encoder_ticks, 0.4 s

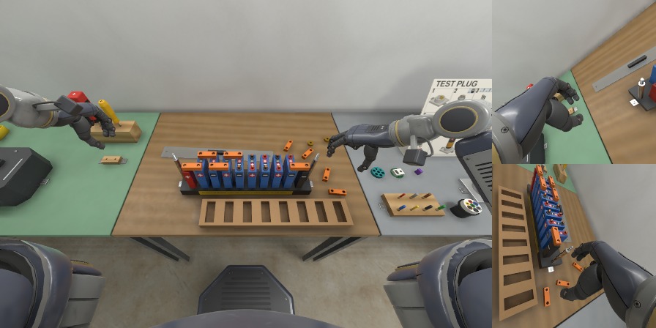R joints 82 72 -72 107 94 -78 -28, 423 -288 203, 1 0 -100, 66 75 0, 74, tips 15 2 125, 24 91 126, 6 91 125, -10 40 66, -22 39 60. L joints 90 95 -77 107 87 -66 20, 450 381 263, 0 0 -100, -100 0 0, 29, tips 14 -25 124, 24 -69 125, 6 -69 125, -10 -40 66, -21 -39 60. Torso joints 576. Base. Head 0 54. Camera 105 0 627, 58 0 -81, 0 -100 0
2981,2863,1225,3261,3116,1156,1728,74,15,2,125,24,91,126,6,91,125,-10,40,66,-22,39,60,3071,3129,1170,3266,3033,1300,2277,29,14,-25,124,24,-69,125,6,-69,125,-10,-40,66,-21,-39,60,576,0,0,2048,2047,2667

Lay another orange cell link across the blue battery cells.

2983,2805,1177,3101,3166,1086,1366,74,15,2,125,24,91,125,6,91,125,-10,40,66,-21,39,60,3071,3128,1169,3267,3032,1301,2277,29,15,-24,124,24,-69,125,6,-69,125,-10,-40,66,-21,-39,60,576,0,0,2048,2047,2667
